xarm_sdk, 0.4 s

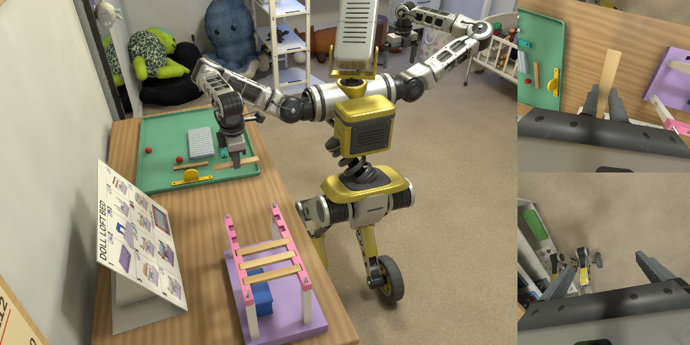R 321 -338 220, 0 0 -100, 0 -100 0, 110. L -162 449 226, 17 0 -98, -98 0 -17, 19. Base. Camera -1147 561 913, 79 -14 -60, -23 -97 -8
right.set_servo_cartesian([321.4, -338.3, 219.9, -180.0, 0.1, -0.1])
right.set_gripper_position(850)
left.set_servo_cartesian([-162.3, 449.3, 226.0, -170.0, 0.0, -90.0])
left.set_gripper_position(145)
base.move(0.0, 0.0, 0.0)

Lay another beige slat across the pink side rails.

right.set_servo_cartesian([320.3, -338.3, 220.5, -180.0, 0.0, -0.1])
left.set_servo_cartesian([-163.2, 449.8, 226.0, -170.0, 0.0, -90.0])
left.set_gripper_position(0)
base.move(-90.6, -0.1, 0.2)
